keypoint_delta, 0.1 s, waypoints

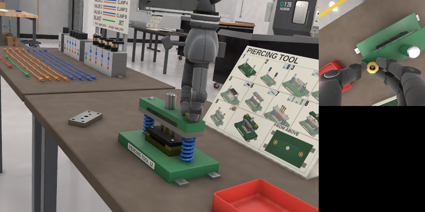R 95 210 752, 0 100 0, 0 0 100, 18, tips 0 -22 176, 15 18 177, -15 18 177. Base. Camera 360, 3 27 96, 99 -10 0

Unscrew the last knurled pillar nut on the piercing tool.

R501500502506500514495500483t500509497i500497499m500493498 B500500500
